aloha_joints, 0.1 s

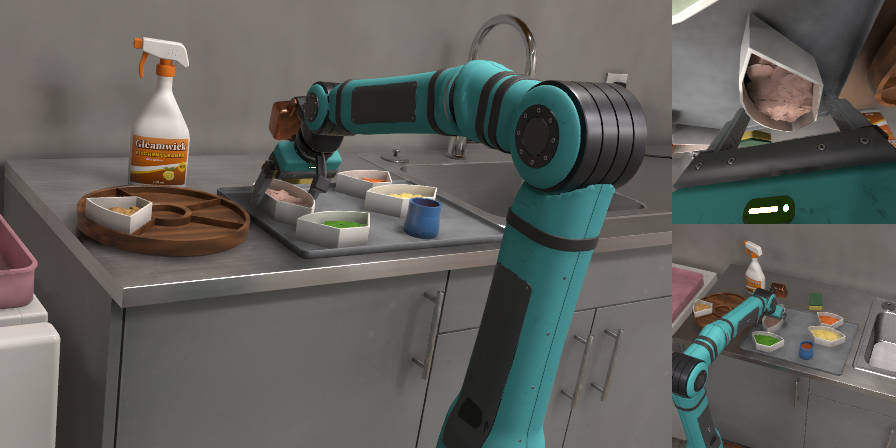R joints -11 -11 116 2 41 -4, 650 119 36, 54 13 -83, -24 97 0, 104. Camera -862 567 511, 89 -33 -31, -30 -95 14
[-0.189, -0.186, 2.020, 0.040, 0.722, -0.073, 0.94]

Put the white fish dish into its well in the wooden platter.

[-0.189, -0.184, 2.018, 0.040, 0.722, -0.073, 0.66]
